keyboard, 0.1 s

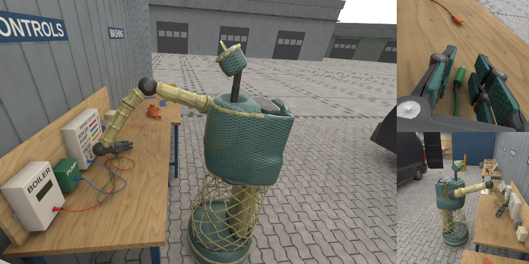R -472 717 1103, 39 36 85, 91 0 -42, 30. Base. Camera 753, 3 47 88, 100 -6 0

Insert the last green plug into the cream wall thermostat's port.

> f2 s1
